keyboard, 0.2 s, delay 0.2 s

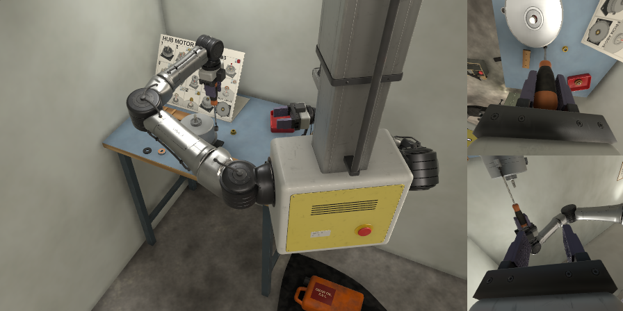R 122 914 1132, -99 0 -10, 10 0 -99, 56. L -109 850 1225, 0 100 0, 44 0 90, 29. Base. Camera 1922, -3 69 72, 100 4 0

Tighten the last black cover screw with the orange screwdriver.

L> a1 w1 q26 x6
